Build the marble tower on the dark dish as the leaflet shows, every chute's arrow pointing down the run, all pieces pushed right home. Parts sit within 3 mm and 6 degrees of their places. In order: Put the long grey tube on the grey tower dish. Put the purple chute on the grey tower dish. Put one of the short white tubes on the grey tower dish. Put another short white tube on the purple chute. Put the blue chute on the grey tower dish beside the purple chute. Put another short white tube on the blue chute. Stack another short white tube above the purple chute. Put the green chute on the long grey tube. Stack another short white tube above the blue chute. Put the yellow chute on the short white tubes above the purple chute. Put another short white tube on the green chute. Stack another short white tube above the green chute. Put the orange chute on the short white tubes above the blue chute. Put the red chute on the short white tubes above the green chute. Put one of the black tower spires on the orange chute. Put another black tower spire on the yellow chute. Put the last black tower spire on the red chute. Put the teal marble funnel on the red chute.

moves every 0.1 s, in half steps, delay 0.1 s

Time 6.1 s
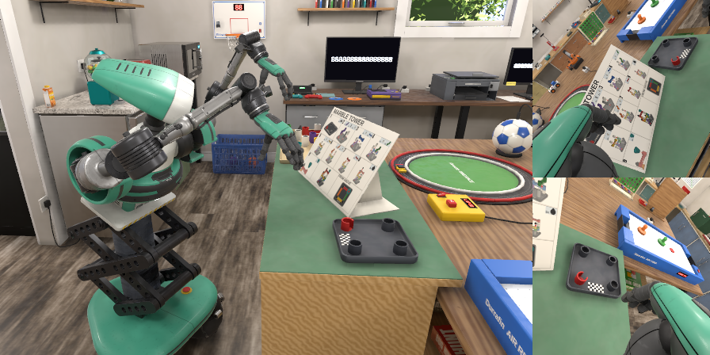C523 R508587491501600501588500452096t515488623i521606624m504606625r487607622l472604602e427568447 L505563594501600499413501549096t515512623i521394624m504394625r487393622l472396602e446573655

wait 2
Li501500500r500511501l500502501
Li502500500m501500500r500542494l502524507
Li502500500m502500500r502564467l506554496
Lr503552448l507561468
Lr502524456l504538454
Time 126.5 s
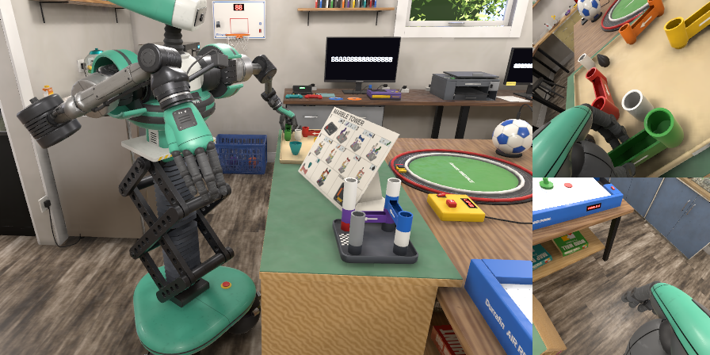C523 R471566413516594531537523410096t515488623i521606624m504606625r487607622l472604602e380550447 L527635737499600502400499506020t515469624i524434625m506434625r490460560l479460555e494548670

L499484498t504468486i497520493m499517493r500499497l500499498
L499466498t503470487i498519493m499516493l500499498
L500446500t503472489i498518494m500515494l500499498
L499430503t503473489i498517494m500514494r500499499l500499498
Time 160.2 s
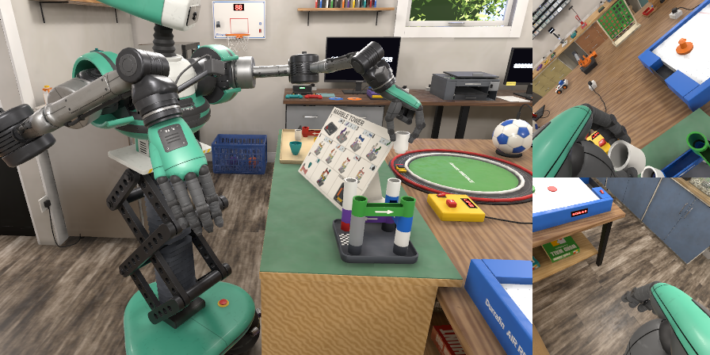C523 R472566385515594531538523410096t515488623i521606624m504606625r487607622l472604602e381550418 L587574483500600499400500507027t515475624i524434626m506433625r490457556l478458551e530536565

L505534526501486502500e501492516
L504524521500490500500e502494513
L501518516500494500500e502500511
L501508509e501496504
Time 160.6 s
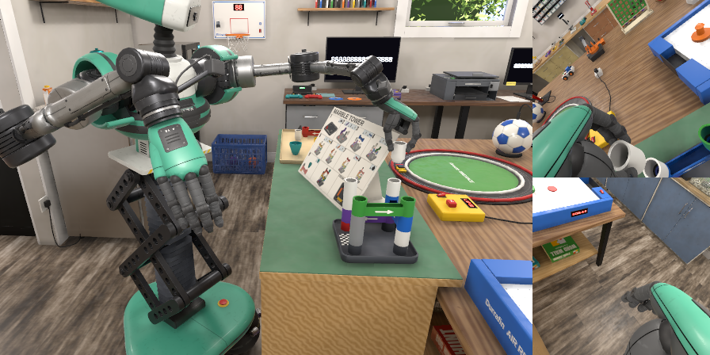C523 R472566385515594531538523410096t515488623i521606624m504606625r487607622l472604602e382550418 L588580488500600499400500499027t515475624i524434626m506433625r490457556l478458551e530535568

Le500498500
hold
hold
hold
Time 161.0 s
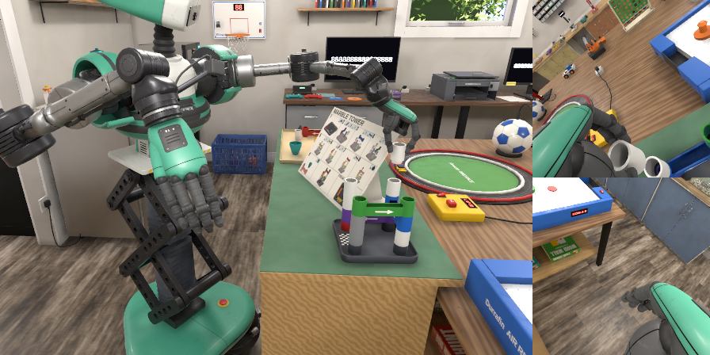C523 R472566385515594531538523410096t515488623i521606624m504606625r487607622l472604602e381549418 L588580488500600499400500499027t515475624i524434626m506433625r490457556l478458551e530534568

hold
L498520501500498500500
L498540501
L500550500
L500546500498500501500
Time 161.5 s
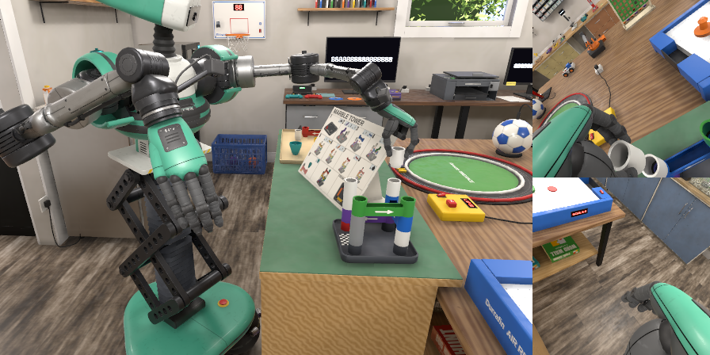C523 R472566385515594531538523410096t515488623i521606624m504606625r487607622l472604602e381549418 L587586488500600499400500498027t515475624i524434626m506433625r490457556l478458551e530537568

L500538500
L500528500
L500522500499500498500
L498518501
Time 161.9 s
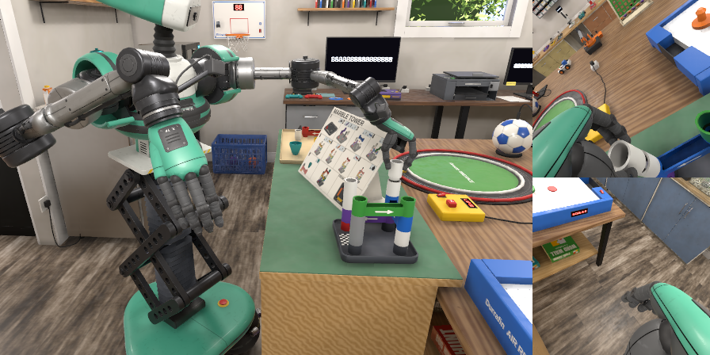C523 R472566385515594531538523410096t515488623i521606624m504606625r487607622l472604602e381549418 L587594488499600499400499498027t515475624i524434626m506433625r490457556l478458551e530541568

L498514501
L500510500
hold
hold
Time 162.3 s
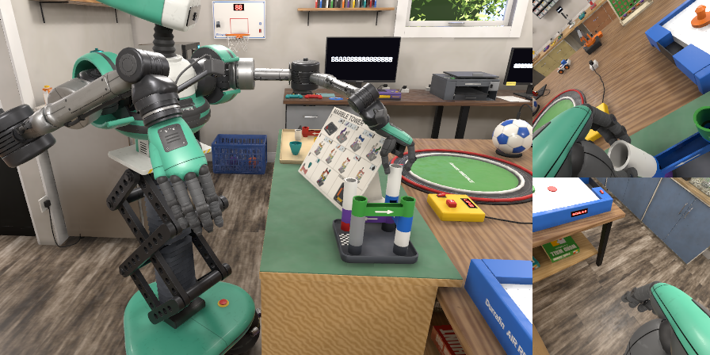C523 R472566385515594531538523410096t515488623i521606624m504606625r487607622l472604602e381549418 L587596488500600498400500498027t515475624i524434625m506433625r490457556l478458551e530541568

Lt503468488i497518494m500515494
hold
Lt502475492i498514496m500512496
Lt501491498i500505499m500504499
L501504502t500501500i500499500m500499500
L501502502t500501500
L500500500t500501500i500498500m500498500
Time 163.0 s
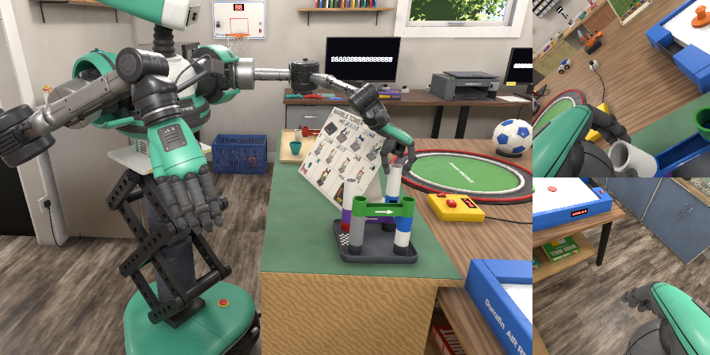C523 R472566385515594531538523410096t515488623i521606624m504606625r487607622l472604602e381549418 L588596488500600498400500498031t515478624i524433626m506432625r490457556l478458551e530541568

L500498500t500501500i500498500m500498500
L498494501t500505500i500494500m500494500r500501501l500501501
L499484506t500510500i500489500m500489500r500501502l501503503e501486504
L499474513t500511500i500487500m500487500r500502506l501502505
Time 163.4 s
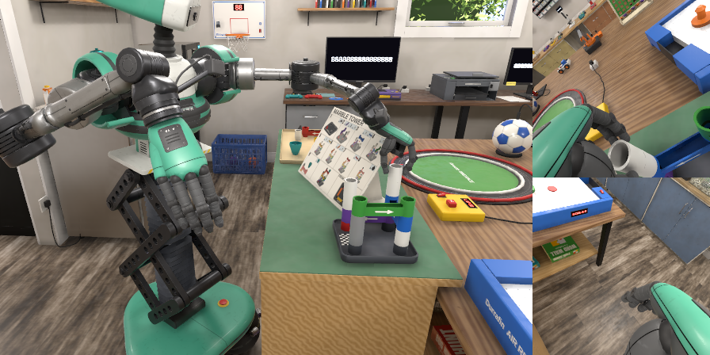C523 R472566385515594531538523410096t515488623i521606624m504606625r487607622l472604602e381549418 L587595488500600499400500498042t515483624i524426626m506425625r490458557l478459552e530540569

L495464522t500507500m500492500r500501504l500501503
L495456532r501503504l500499504
L493446540r500501505l501501504
L493438548l501501504
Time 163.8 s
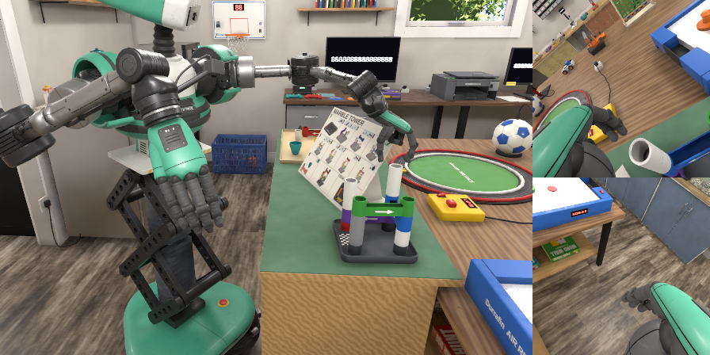C523 R472566385515594531538523410096t515488623i521606624m504606625r487607622l472604602e381549418 L587585495500600498400500498058t515490624i524417626m506417625r490461563l478460557e531537576

L490430557501502502500
L487426568
L486440591e485480586
L482462610501502502500r500500501
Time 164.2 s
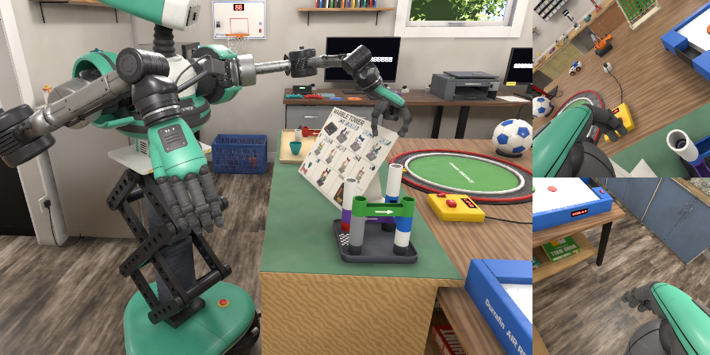C523 R472566385515594531538524410096t515488623i521606624m504606625r487607622l472604602e381549418 L584571510500600498400500499058t515490624i524417626m506417625r490460565l479461559e529532591

L480480623501504502500
L480492630
L479496631501502502500
L477498632501502502500
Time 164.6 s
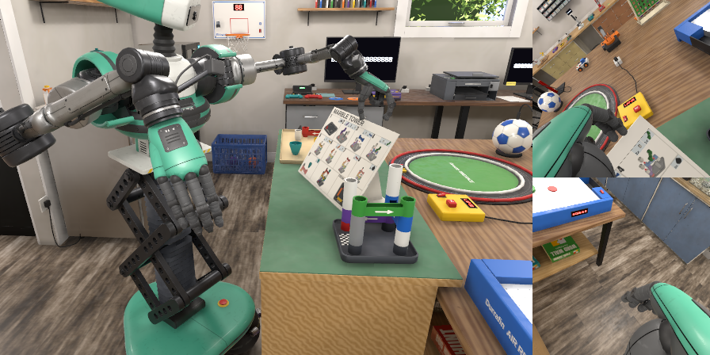C523 R472566385515594531538523410096t515488623i521606624m504606625r487607622l472604602e381549418 L580568538500600499400500501058t515490624i524417626m506417625r490460566l479461559e520535616

L477498632501502502500
L479500631501504502500
L479502631
L479504631501502502500e412534570
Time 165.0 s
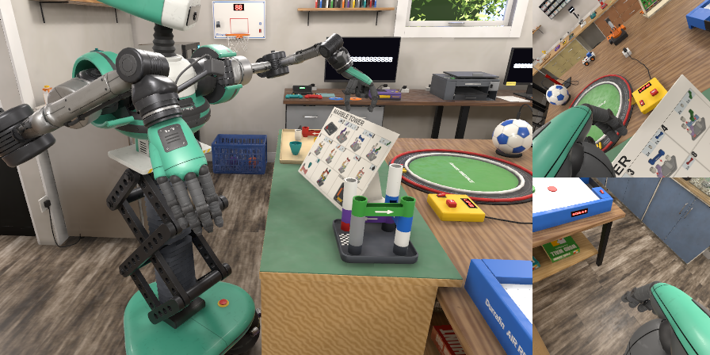C523 R472566385515594531538523410096t515488623i521606624m504606625r487607622l472604602e381549418 L576567567501600499400501503058t515490624i524417626m506417625r490460566l479461559e502541636

L479504631501502502500e410536557
L479504631501504502500e411536547
L479504631e410534535
L479506631500502500500
